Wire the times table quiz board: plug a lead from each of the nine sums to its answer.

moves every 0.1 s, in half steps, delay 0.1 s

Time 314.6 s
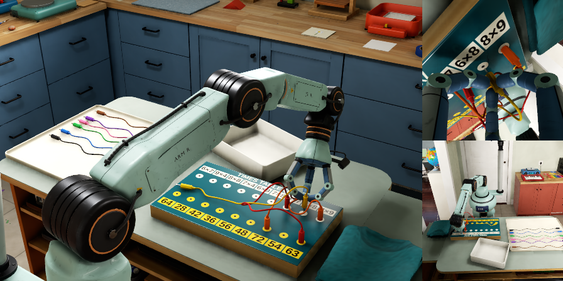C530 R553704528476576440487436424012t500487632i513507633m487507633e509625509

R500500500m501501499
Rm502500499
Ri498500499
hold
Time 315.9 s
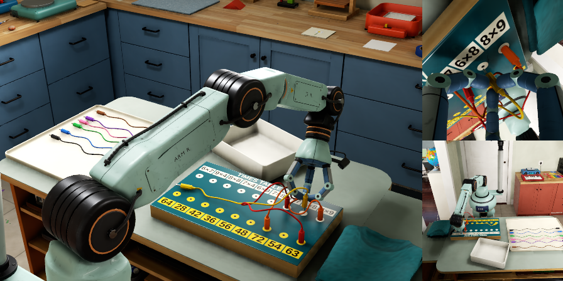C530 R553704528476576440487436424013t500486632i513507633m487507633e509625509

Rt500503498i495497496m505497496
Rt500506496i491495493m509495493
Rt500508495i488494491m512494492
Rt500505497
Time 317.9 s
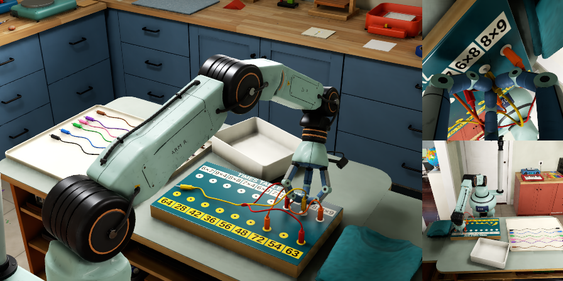C530 R552705528481581445482442420008t500490630i513505632m487504632e507616507

hold
R500506500
hold
R500504500t500501500i492497495m508498496
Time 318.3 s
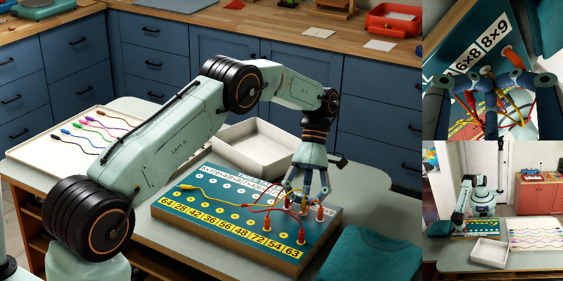C530 R552706528481581445482442420007t500492630i513506633m487505632e507617507

Rt500500501i492497496
Rt500499501i493497497m507499497
Ri494498497
Rt500499501i495498497m505500498
R500496500t500498501i495499498
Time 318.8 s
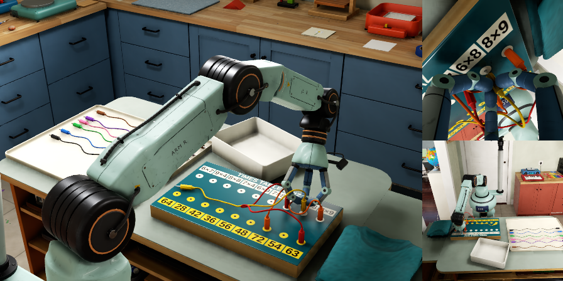C530 R552706528481581445482442420008t500492630i513506633m487504633e507617507

R500490500t500498501i496499498m504500499
R500478500t500497502i498500500m502502500
R501464502i497501499m503502499
R501458502m503502499
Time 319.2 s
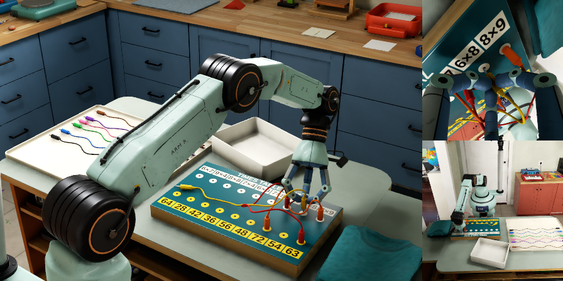C530 R552704528481581445482442420009t500489632i513506633m487505633e507615507

R501474502i496500498
Rm504501499
Ri496499498m504500498
R500500500i495499498m505500498
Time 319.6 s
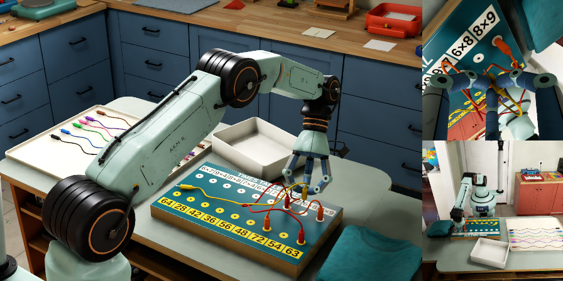C530 R552698528481582445482442420011t500488633i512507634m487506634e506613506

Ri495499497
R500496500
R501478502i494499497m506500497
R502456504i494499496
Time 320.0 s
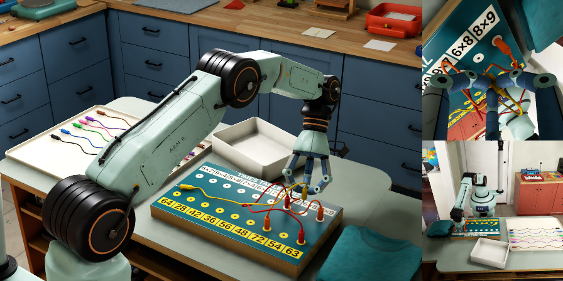C530 R552698528481581445482442420011t500488633i512507634m487507634e506613506

R499434507501498502500m507499497
R495426512505496504500i493499496m507499496
R479434523515490510500i493499496m507499496
R457454533526480518500m508499496
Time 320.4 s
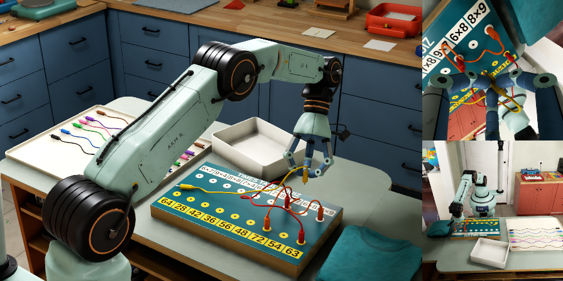C530 R552685530481582446484443419010t500488633i512506633m488506634e504608504

R436470545536470524500i492499496
R420486553545464528500i492498495m508499495
R414502556552460528500
R415516553555458525500i491498495m509499495
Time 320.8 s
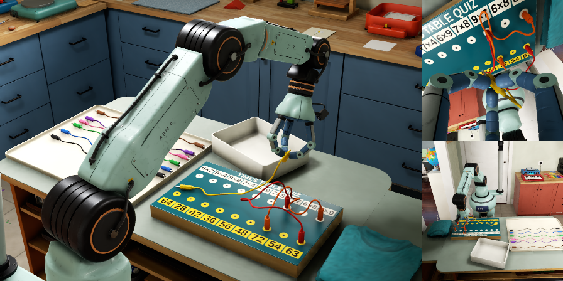C530 R539678540476590464511465407010t500488633i512506633m488506634e497595501

R413530550557458521500
R417542544555458518500m509499495
R425552539557458512500i490499495
R433560537558458509500i490499494m510499495
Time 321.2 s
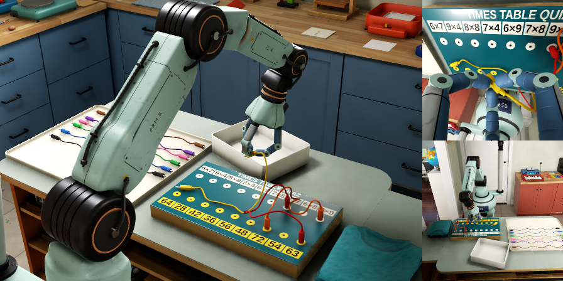C530 R520684551467594493544508411010t500488633i512506633m488506633e489584497

R446566530555460504500i489499494
R458570523551464502500m510499494
R474562514539474501500
R484554509528484501500t500500499i488499493
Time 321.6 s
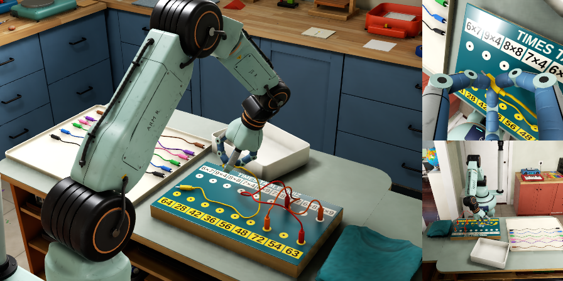C530 R507698559461590520567542439010t500488633i512506633m488507633e488583496

R493536504515492499500m511498493
R496522502
hold
R500504500i488499492m512498493
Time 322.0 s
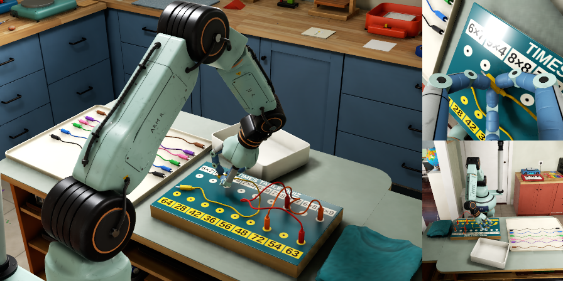C530 R505706561459587528571550450010t500488632i512506633m488506633e490587498

Ri487499492
Rt500500501
hold
R500500500501500502500
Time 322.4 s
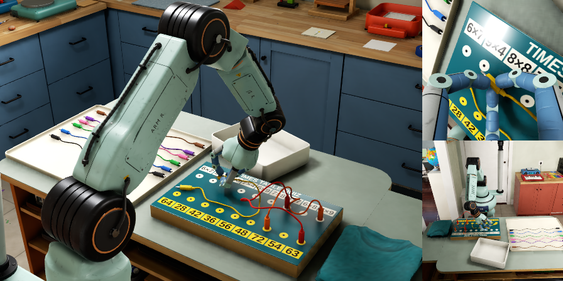C530 R505707561459587528571550450010t500488632i512506633m488507633e491587498

R500502500m513498492
R500506500t500501500i486499491
R500510500m513497492
R500512500
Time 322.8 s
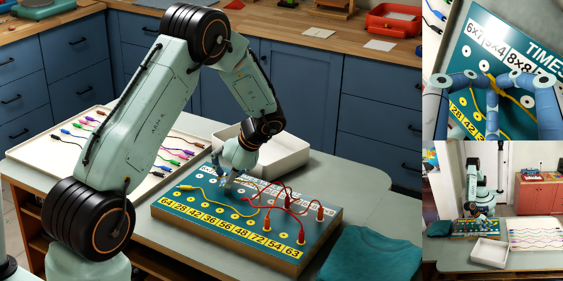C530 R505707561459586529571550450010t500488633i512506633m488507633e491587499

R500510500m514497491
R500510500i486498491
R500508500
R500506500
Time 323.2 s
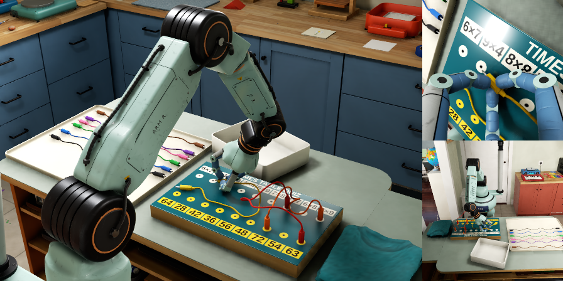C530 R504710561459586529571550451010t500488633i512507633m488506633e492589500

R500500500i485498490
Rm515497490
Ri485497490
hold
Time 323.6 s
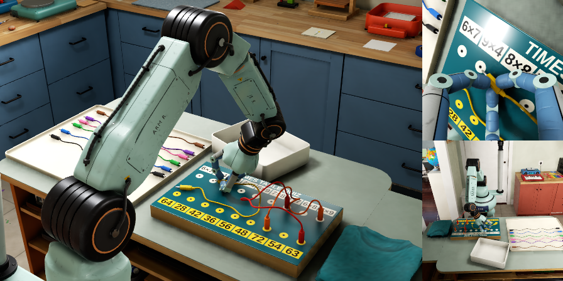C530 R504710561459586529571550451010t500488633i511507633m488506633e492589500

hold
Rm516497489
Rt500495500i489499490m511499490
Rt500494500i490500490m511500490
R500502500t500494500m510500490
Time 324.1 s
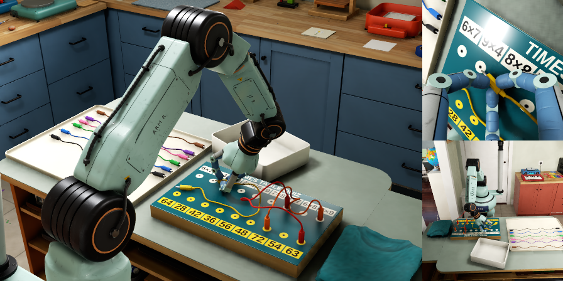C530 R504710561459586529571550451012t500485633i512507632m488507632e492589500

Ri491500492m510500492
Rt500495500i493502494m507502494
R500498500i494502495m506502495
R500496500t500498500i495502496m505502496
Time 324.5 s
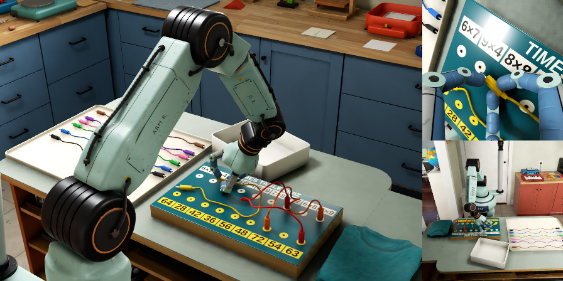C530 R504710561459586529571550451019t500478633i512509629m488509629e492589500

R500486500t500501500i496502498m504502498
R500478500t500502500i497501499m503501499
R498482505m502501500
R499490510i498500500m501500500
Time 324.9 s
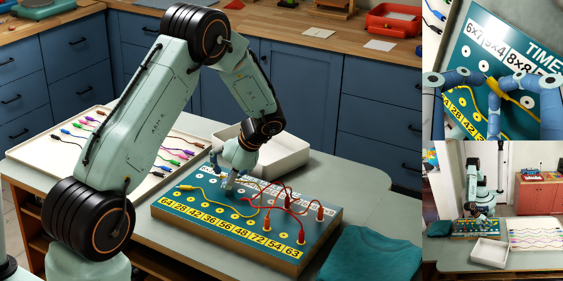C530 R505707561459586529571550450020t500479633i513511629m488510629e491587499

R499494507i499500501m501500501
Ri500500501m500500501
Rm499500501
Ri501499501m499499501
